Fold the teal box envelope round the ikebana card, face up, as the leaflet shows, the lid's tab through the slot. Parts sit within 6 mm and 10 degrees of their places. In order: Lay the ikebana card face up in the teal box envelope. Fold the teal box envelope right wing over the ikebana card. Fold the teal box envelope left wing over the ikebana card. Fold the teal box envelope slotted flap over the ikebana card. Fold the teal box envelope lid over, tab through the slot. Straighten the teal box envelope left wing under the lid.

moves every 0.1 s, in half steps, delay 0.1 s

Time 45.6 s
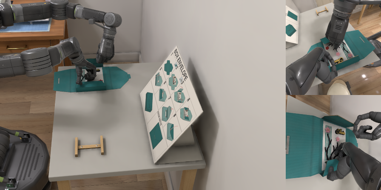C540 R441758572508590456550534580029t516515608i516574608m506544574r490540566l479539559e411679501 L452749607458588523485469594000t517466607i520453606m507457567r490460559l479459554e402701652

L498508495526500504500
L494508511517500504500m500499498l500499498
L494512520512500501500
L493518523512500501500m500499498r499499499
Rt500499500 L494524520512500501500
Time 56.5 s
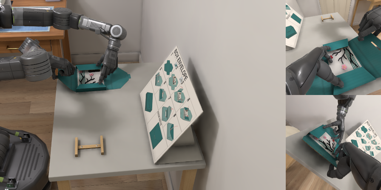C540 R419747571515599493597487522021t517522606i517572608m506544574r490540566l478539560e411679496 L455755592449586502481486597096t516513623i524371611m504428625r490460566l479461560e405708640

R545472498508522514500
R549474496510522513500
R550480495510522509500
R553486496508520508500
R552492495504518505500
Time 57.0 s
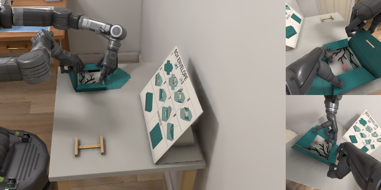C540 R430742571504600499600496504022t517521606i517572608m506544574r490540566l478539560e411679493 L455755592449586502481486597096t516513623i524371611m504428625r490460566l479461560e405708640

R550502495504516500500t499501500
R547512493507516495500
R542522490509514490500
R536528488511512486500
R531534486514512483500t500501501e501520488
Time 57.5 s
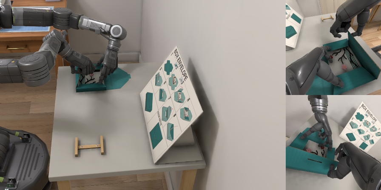C540 R442744570506600504599494492022t516521606i517572608m506544574r490540566l478539560e411683492 L455755592449586502481486597096t516513623i524371611m504428625r490460566l479461560e405708640

R524538485514512483500m500499500e501520488
R519534488512510484500
R516528491511506486500t501500500
R514524496
R511524500505502496500
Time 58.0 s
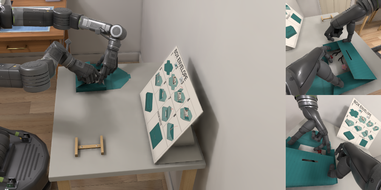C540 R448752568519597513597483483021t516522607i517572608m506543574r490540566l478539560e411688489 L455756592449586502481486597096t516513623i524371611m504429625r490460566l479461560e405708640

R506516499
hold
hold
hold
R485500505500498504500
R471502508502494510500
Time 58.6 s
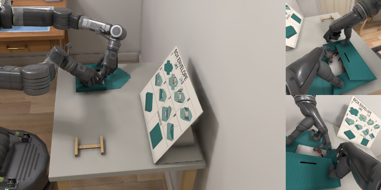C540 R449755568520597514597483482021t517522606i517572608m506543574r490540566l478539560e412689489 L455756592449586502481486597096t516513623i524371611m504429625r490460566l479461560e405708640

R459502511503492512500
R458500508502494510500
R456498509501496508500t499499500
R458498508501498506500
R459498507
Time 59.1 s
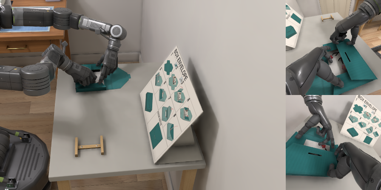C540 R440755570511598516599491486021t517522606i517572608m506543574r490540566l478539560e412689489 L455756592449586502481486597096t516513623i524371611m504429625r490460566l479461560e405708640

R461500506500500500500
R463500505498500496500
R467502504498500490500i500499499
R477506502497500484500
R487510499497500479500
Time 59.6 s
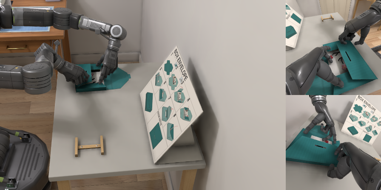C540 R431755571514598516598488486021t516522606i517572607m506543574r490540566l478539560e412690493 L455756592449586502481486597096t516513623i524371611m504429625r490460566l479461560e405708640

R496512500497500477500
R497514499497500479500i500500501
R503510501498500486500
R510506502499500492500
R516502502i500500501
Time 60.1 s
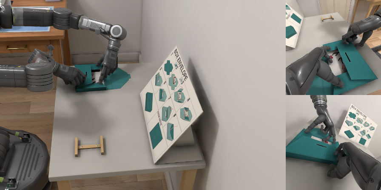C540 R431758571529595514595472487021t516522606i517572607m506543574r490540566l478539560e413692497 L455756592449586502481486597096t516513623i524371611m504429625r490460566l479461560e405708640

R516502502499500498500 L498502501
R512500501 L501490502
L506476504502498499500
L519456509505486496500i499503503
R499500498i499502501 L531442515508474492500i499504503
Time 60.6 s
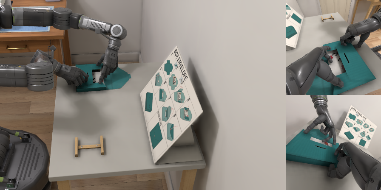C540 R434758572531594513595471487020t516522606i517571607m506543574r490540566l478539560e413692497 L456753593449586502480486597096t515513623i524371611m504427625r490460566l479461560e406706640

Ri499502502 L537436521510466489500i500502501
L526454515507476490500i500499499
Ri499502502
hold
R499498498500500500500i499502501 L499498498
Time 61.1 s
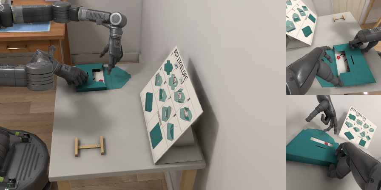C540 R434758572531594513595471487021t516522606i517571608m506543574r490540566l478539560e413692497 L462744596454589498463483591096t515513623i523373612m504427625r490460566l479461560e405701644

hold
Ri499503501
hold
hold
R499502498 L503488503503492497500
R501504497i500500501 L510480507505486496500
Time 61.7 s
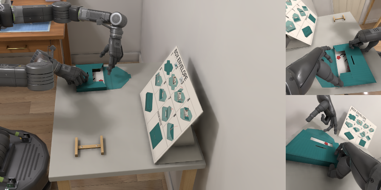C540 R434757572531594513595471487022t516522606i516573608m506543574r490540566l478539560e413691497 L462744596454589498463483591096t515513623i523372612m504427625r490460566l479461560e405701644

R501504497500502500500 L510480507
Ri500500501
hold
Rt501500500
hold
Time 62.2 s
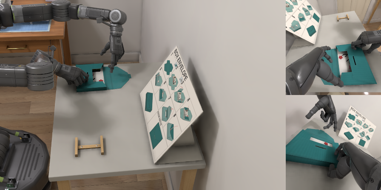C540 R434758572531594513595470486022t516521606i517573608m506543574r490540566l478539560e413692497 L464741597456590497457482588096t515513623i523372612m504427625r490460566l479461560e405700645

Rt501501500 Li500501501m500501500
Li498506504m500510495
Ri500500501 Li495512507m501525477
Li493516508m502525462
Li494511506m502515462
Ri499499500 Li497510505m501505476
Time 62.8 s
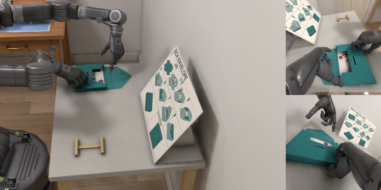C540 R434758572531594513595470486022t516521606i517573608m506543574r490540566l478539560e413692497 L464741597456590497457482589077t515513623i517386620m506454594r490460566l479461560e405700645

Lm500502490
Lm500501494
Lm500500496
L504498500503492497500t500490501i500504501
L517498504508480492500t500484501i500509501
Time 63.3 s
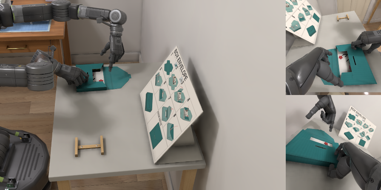C540 R435758572531594513595470486022t516521606i517573608m506543574r490540566l478539560e413692497 L464741597456590497457482588071t515512623i516396624m506456575r490460566l479461560e404700646

Rt501502501 L527500508510468489500t500485499i500512501
L532500508512464488500t500488493i500509499
L532500508511464486500t500488485i499510491
Rt501502500i500498501 L534500507511464486500t501490485i500511484
L534500507511464486500t501490489i501511484
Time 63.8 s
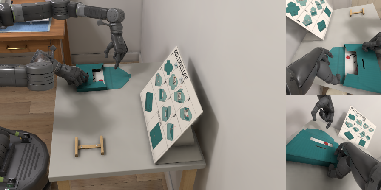C540 R434758572531594513595471487022t517521607i517573608m506543574r490540566l478539560e413692497 L471742598465594495435480573037t516488614i515415621m506456575r490460566l479461560e403698650

L534500507511462486500t500495495i501509490
L533500505511464486500t500496498i500503496e498482505
L531504502511464486500t500497500i500503500
Rt501502499i500498500 L531510497511464486500t500499500i500502500m500500499
L530516489511464486500t500495499i501506499m500500497r500500498l500500498
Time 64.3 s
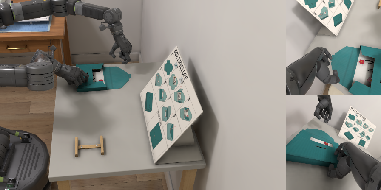C540 R435758572531594513595470486022t517521607i517572608m506543574r490540566l478539560e413692497 L480743600477597495414482548024t516479606i516425608m506456575r490460566l479461560e402695651

Rt501503499 L529522485512464488500t501500500i500501500m501500500r500499500l501500500
L527524482512464488500t501497499i501504499m500500499r500500499l500500499
R497502497 L527526482511464486500t500502501i500499501m500500501r500500501l500500501
L529526481511464486500t500501500
L524528485510470489500m500500501
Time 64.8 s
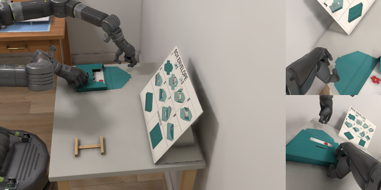C540 R434758572531594513595470486021t517521607i517572608m506543574r490540566l478539560e413692497 L488749597488599499403488519020t517478606i517429607m506456573r490460566l479461559e405694645

Rt501503499 L515528489
Ri500498500 L507532495e507510482
L502532499
L497532499
L495532498
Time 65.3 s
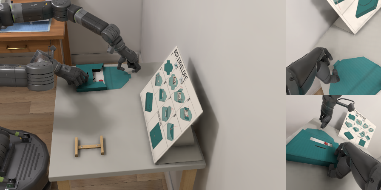C540 R434758571531594513595470486021t517522606i517572608m506543574r490540566l478539560e413692497 L491756595491600501401491509021t517478606i517428608m506456574r490460566l479461559e406697641

L495528498
Rt500503499 L497522499
Ri500497500 L497516499
hold
hold
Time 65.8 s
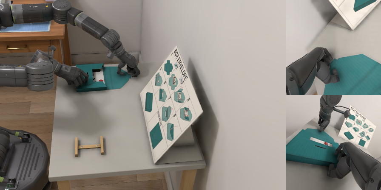C540 R434758571531594513595470486021t517522606i517572607m506543574r490540566l478539560e413692497 L491762595491600501401491509021t517478606i517429607m506456574r490460566l479461559e406699641

hold
L495500498
L490500498
Rt500502499 L488500497
L488500499499502498500
Ri500498501 L488500499499500487500
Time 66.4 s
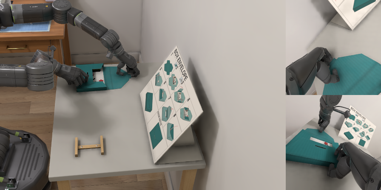C540 R434758571531594513595470486020t517522606i517572607m506543574r490540566l478539560e413692497 L490762595492600501401492509022t517478606i517427608m506456574r490460566l479461559e405699643

L490500498497500473500i500501500
Rt500502500 L490498498498500466500
L490494498497502469500
L488494497498502477500e488500527
L488496497498500486500t500498500i501504498m500500499r500500499l500500499
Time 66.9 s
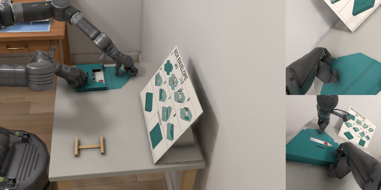C540 R434758571531594513595470486020t517522606i517572608m506543574r490540566l478539560e413692497 L489762595512599499401512509022t517478606i516426609m506456574r490460566l479461559e402700651

L485496496499500503500t500497500i501505498m500500497r500500497l501500497
Ri500499500 L483496496501500517500i501506498
Rt500502500 L482498495502500525500t500498500m500500497r500500497l501499497
L482502495503500527500t500498500i501507499m500500497r500500497l500500498
L483504496504500524500t500499500i500503500m500500497r500500497l500500498
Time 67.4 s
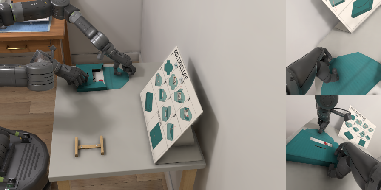C540 R434758571531594513595470486020t517522606i517572608m506543574r490540566l478539560e413692497 L486761594506600500401506509017t517475606i517429607m506456571r490460562l479460556e403698650

L488500497502502519500t500504501i500498501m500500504r500500502l500500504
Lr500501503
Rt500501500 L497496497500500504500i499496502l500500504
Rt499501500 L500484500502500504500r500500502
L506472499501500506500
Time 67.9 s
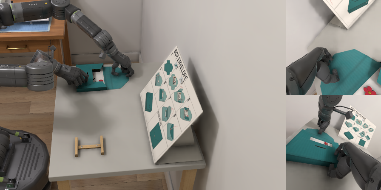C540 R434758571531594513595470486020t517522606i517572608m506543574r490540566l478539560e413692497 L484762594495600501401495509021t517478607i517428608m506456574r490461564l479461559e404697648

L521470502501500506500
L532478503i500501499r500499501
L535494504496500495500
L528506503493500488500e499510498
Rt501501499 L518516501492500486500i500501500
